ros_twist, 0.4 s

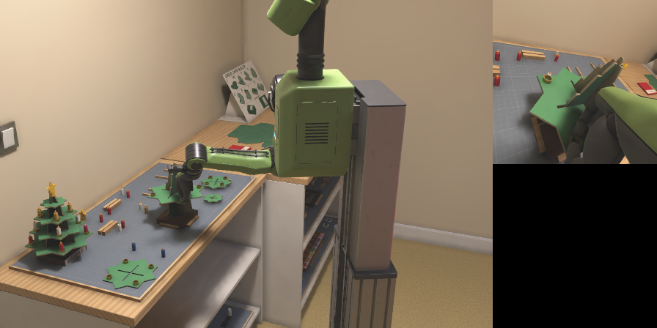R 406 -400 124, 6 5 -100, 29 -96 -3, 4, tips 18 33 107, 18 60 109, 6 45 63, -10 43 56. Base. Camera 260 1284 949, -4 -92 -38, -100 5 -1

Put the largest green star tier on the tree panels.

twist: {linear: {x: 0.000, y: -0.001, z: -0.035}, angular: {x: 0.00, y: 0.00, z: 0.00}}
gripper: {position: 0.000}
thumb: {thumb_x: 0.000, thumb_y: 0.000, thumb_z: 0.000}
index: {index_x: 0.000, index_y: 0.000, index_z: 0.000}
middle: {middle_x: 0.000, middle_y: 0.000, middle_z: 0.000}
ring: {ring_x: 0.000, ring_y: 0.000, ring_z: 0.000}
cmd_vel: {linear: {x: 0.000, y: 0.000}, angular: {z: 0.000}}
